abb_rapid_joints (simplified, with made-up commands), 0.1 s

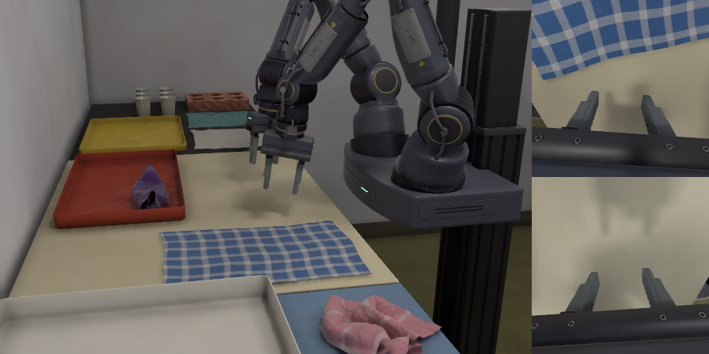R joints -7 28 9 125 -47 34 -53, 385 -134 85, 14 3 -99, -95 -29 -14, 56. L joints -26 32 -5 121 -36 30 -56, 389 83 85, 14 -3 -99, 94 -32 15, 56. Torso joints 488. Base. Camera 676 1340 528, -19 -93 -31, -98 20 0
T_ROB_R: MoveAbsJ [-6.6,27.7,9.0,124.7,-47.2,33.5,-52.6], v10, fine, tool0;
T_ROB_R: g_MoveTo 56.1;
T_ROB_L: MoveAbsJ [-26.0,32.2,-4.6,121.5,-36.3,30.3,-55.9], v10, fine, tool0;
T_ROB_L: g_MoveTo 56.0;
Set_torso [487.7];
Set_base [0.0,0.0,0.0];

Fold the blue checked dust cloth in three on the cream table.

T_ROB_R: MoveAbsJ [-10.5,25.9,11.7,131.2,-44.8,35.2,-49.8], v400, fine, tool0;
T_ROB_L: MoveAbsJ [-24.4,26.6,-3.0,130.4,-35.8,31.0,-58.9], v400, fine, tool0;
